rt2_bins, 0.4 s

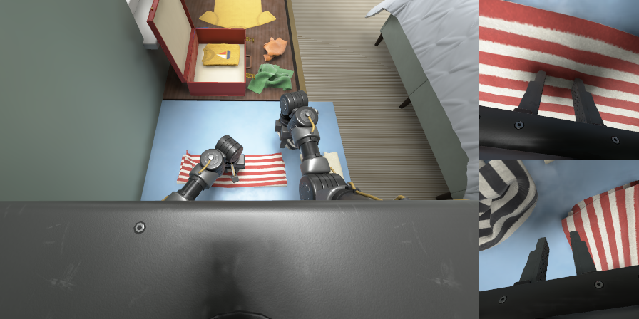R 516 -182 886, -17 0 -99, -98 9 17, 30. L 414 34 816, 0 0 -100, 1 100 0, 36. Base. Head 0 66. Camera 110 0 1617, 41 0 -91, 0 -100 0

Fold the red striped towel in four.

0 128 128 128 128 128 128 186 128 128 125 128 128 128 185 128 128 128 128 128
